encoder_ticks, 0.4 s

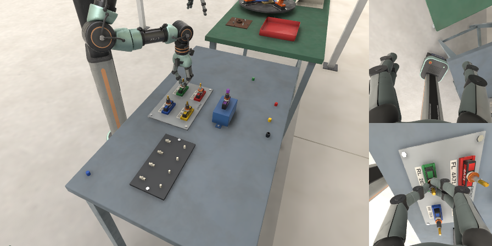R joints -37 17 124 14 -86 62, 221 -288 885, -1 0 -100, 61 -79 0, 2, tips 0 -10 144, 12 8 145, -12 11 146. L joints 19 4 93 4 -111 108, 509 258 994, 0 0 -100, 31 -95 0, 126, tips 0 75 145, 12 -74 147, -12 -74 147. Torso joints 885. Base. Camera -73 -1148 1512, 24 67 -70, 94 -34 0
1631,2242,3458,2202,1064,2752,2,0,-10,144,12,8,145,-12,11,146,2263,2088,3102,2089,782,3282,126,0,75,145,12,-74,147,-12,-74,147,885,0,0,2048

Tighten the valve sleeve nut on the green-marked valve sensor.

1635,2242,3457,2205,1064,3346,0,0,-1,140,12,4,144,-12,3,142,2263,2088,3102,2088,782,3282,126,0,75,145,12,-74,147,-12,-74,147,885,0,0,2048
